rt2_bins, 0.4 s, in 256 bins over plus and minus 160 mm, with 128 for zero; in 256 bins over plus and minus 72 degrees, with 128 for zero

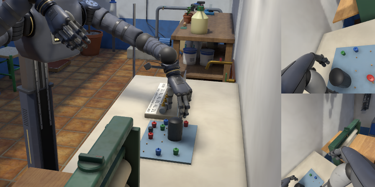R 528 -252 448, 43 61 -67, 76 -65 -11, 96, tips 15 -12 123, 21 106 124, 4 106 125, -13 107 122, -28 104 102. L 704 52 127, 0 0 -100, -90 43 0, 80, tips 15 1 125, 24 -94 126, 7 -94 125, -10 -40 66, -21 -39 60. Base. Camera 1359 -1049 696, -56 74 -36, 80 61 1

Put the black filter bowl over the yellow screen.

0 128 128 128 128 128 128 0 128 128 128 128 128 128 128 128 128 128 128 128 128 128 128 131 123 126 128 128 128 43 128 128 128 128 128 128 128 128 128 128 128 128 128 128 128 128 128 128
